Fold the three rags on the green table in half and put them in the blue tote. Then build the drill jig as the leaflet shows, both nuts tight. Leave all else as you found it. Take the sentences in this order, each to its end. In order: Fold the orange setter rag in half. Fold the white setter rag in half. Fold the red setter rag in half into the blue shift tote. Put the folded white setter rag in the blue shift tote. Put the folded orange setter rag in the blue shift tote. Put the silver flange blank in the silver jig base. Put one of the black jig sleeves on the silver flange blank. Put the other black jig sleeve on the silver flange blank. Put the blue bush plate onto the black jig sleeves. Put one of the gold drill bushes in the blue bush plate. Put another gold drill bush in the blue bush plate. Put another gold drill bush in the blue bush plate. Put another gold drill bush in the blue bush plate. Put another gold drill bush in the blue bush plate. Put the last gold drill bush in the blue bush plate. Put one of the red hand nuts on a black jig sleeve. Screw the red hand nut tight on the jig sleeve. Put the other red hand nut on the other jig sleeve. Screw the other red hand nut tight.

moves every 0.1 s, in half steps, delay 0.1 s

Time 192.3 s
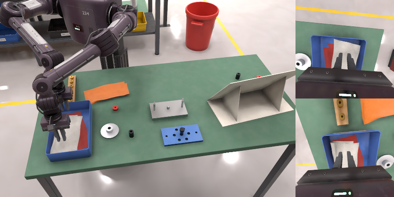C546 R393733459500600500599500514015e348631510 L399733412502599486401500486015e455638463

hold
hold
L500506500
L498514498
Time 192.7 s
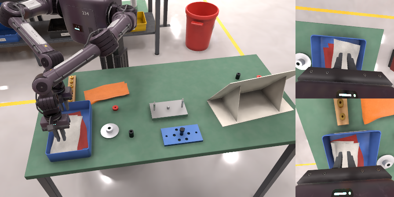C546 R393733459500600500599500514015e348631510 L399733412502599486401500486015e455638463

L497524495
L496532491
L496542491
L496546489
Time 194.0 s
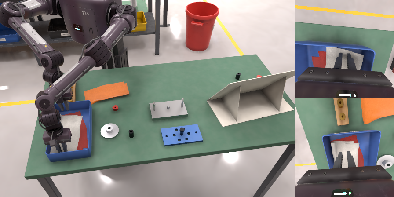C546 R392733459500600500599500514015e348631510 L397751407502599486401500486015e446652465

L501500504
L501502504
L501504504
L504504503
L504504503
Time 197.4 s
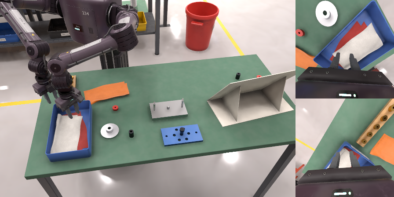C546 R376726468500600500562500579034e337617520 L409726445500600499439499421033e476632463

R479498514500468500500 L515498548500470500500e514498501
R479498514500468500500 L515498546500468500500e512494502
R480498516500470500500e480506510 L513498546500468500500e509492504
R483498515500474500500e478512508 L512498539502472500500e508496502
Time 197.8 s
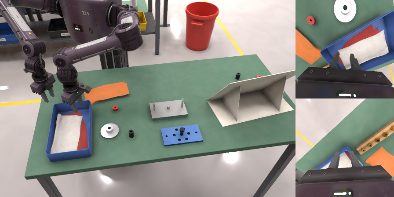C546 R371725471500600500541500591034e334615523 L412726455500600499459499409033e480632463

R485500511500478500503e483510505 L510498533502478500503
R488500508500482500500e487510503 L507500526500484500500
R493500507500488500500e489512502 L505500517500488500500
R497498505500494500500 L504498511
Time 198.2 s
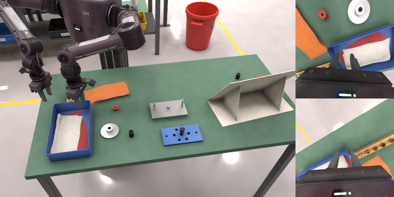C546 R368726472500600500526500597037e330617524 L414726461500600500474500403033e483631463

L503498507500498500503
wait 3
L500500502
R500500502
hold
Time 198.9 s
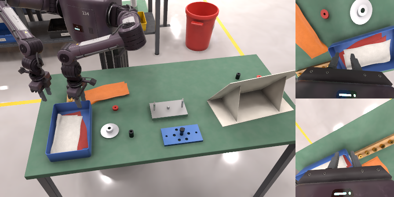C546 R368725473500600500524500597037e329617525 L414726462500600500476500403036e483632464

hold
hold
hold
L500498502
L498498502
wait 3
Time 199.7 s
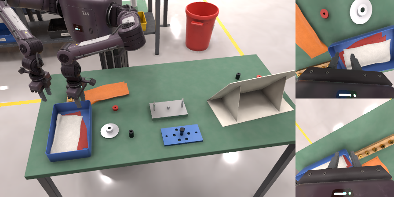C546 R368726473500600500524500597037e329617525 L414726461500600500476500403036e483632463

B499499503
B495497513
B489495527
L501498504500500500500 B484492541
L503496507 B479489552
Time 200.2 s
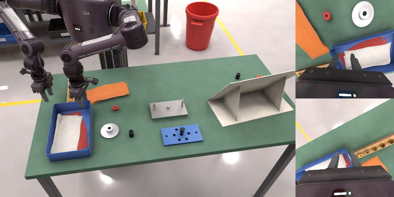C546 R371726472500600501521499598037e331617523 L418726463500600500480500402036e487632468

B476486561
B474485568
B473484572
B473484571
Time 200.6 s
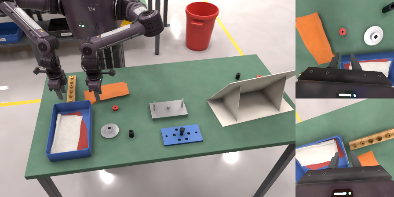C546 R390725476500600500502500600037e340617518 L437726475500600500498500400036e504632492

B474485569
B476486563
B479488555
B483491544
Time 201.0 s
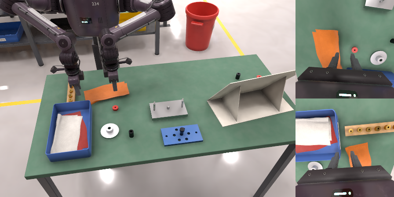C546 R409726483500600500481500598037e351617514 L455726492500600500519500402036e517632523

B488494531
B493496517
hold
hold
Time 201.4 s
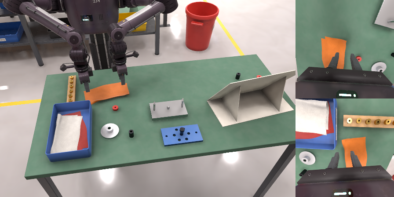C546 R417725488500600500471500596037e357617513 L462726502500600500529500404036e520632539

hold
hold
hold
hold
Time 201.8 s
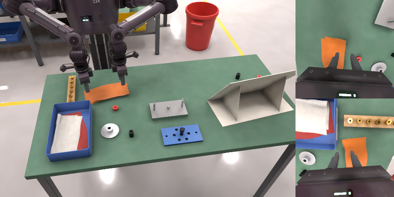C546 R417726488500600501471499596037e357617513 L462726502500600500529500404036e520632539

hold
hold
R502508502 L500508502
R503518505 L499516504
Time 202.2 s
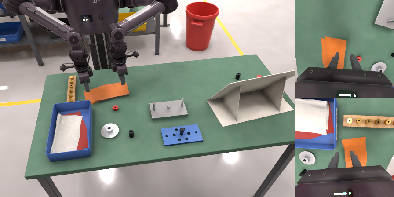C546 R417726488500600500471500596037e357617513 L462726502500600500529500404036e520632539

R505528505 L499526504
R505536505 L501536504
R507548506 L501548504
R507558506 L501554504
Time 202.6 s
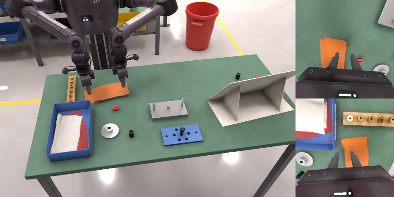C546 R418732489500600500471500596037e359621511 L462732502500600500529500404036e520635538

R507562506e510554482 L501558504
R505558505e509556484 L499558504
R504550503 L499552504
R502542502 L500542502e488520489
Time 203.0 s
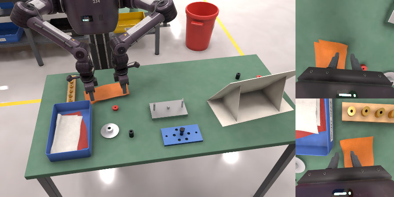C546 R420745490500600501471499596037e362631508 L463745503500600500529500404036e519642536

R499532504 L499530504
R499522504 L499520504
R500510502 L498510502
hold
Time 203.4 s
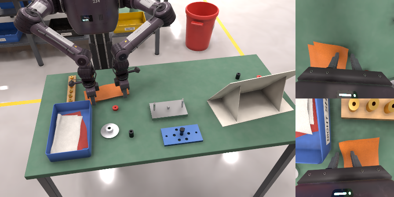C546 R420753490500600500471500596037e364637506 L463753503500600500529500404036e518645534

hold
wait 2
R498500502 L500500502
R498502502 L500502502
L500504502
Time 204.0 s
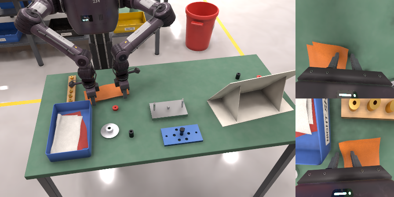C546 R420753490500600500471500596037e364637506 L463753503500600500529500404036e518646534

L500504502
R500500502
R500502502500498500492 L499504504500500500492
R499500504 L499504506
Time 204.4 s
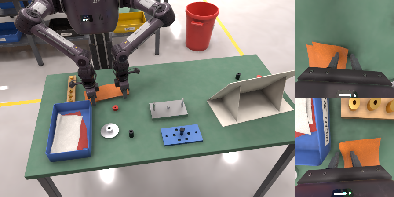C546 R420754490500600500471500596037e364637506 L462754503500600500529500404036e518646534

R497500505 L498502512
R496500507 L495502515
R496500507498502500492 L494502517498500500492
R496502509 L494504519
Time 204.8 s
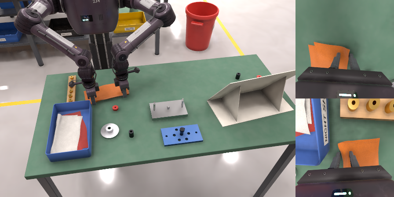C546 R420754491500600501471499596023e364637506 L462754505500600500529500404023e518646534

R496502509500500500492 L494504517500500500492
R496502509 L496504518
R496502507500500500494 L497504514500500500494
hold
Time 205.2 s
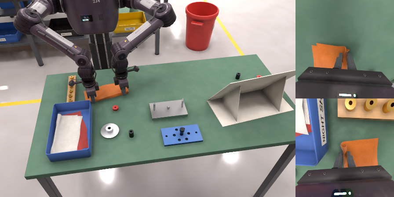C546 R420754492500600500471500596009e363637506 L461754507500600499529499404011e518646535

R497504504500500500497 L498504510502500500496
R497504504
R497504504500498500497 L499504506502500500497
hold
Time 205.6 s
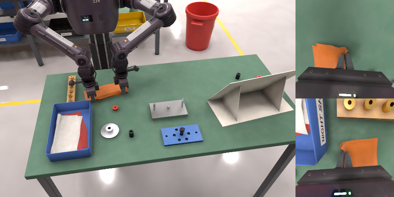C546 R420754492500600500471500596003e363637506 L461753507500600499529499404002e519646535

R497504504500500500500
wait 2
R497502504 L498504508
R497496505 L498496508
R494486507 L496488509
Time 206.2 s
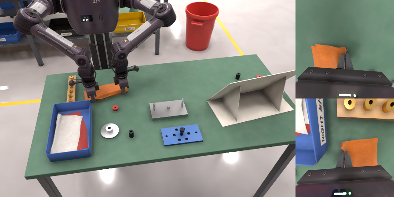C546 R420754492500600500471500596003e363637506 L461753507500600500529500404002e519646535

R496474509500498500500 L496474509500498498500
R496464509 L496464509
R496454511500498500500 L498456512500498500500
R497448514 L498448512500498500500
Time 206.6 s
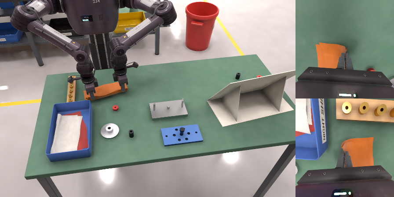C546 R419747493500600500470500595003e361634507 L460748509500600500530500405002e519644536

R497446514 L498446512
R497446514e496466511 L498446512
R497446516 L498446510
R497446516 L500446510e502466511
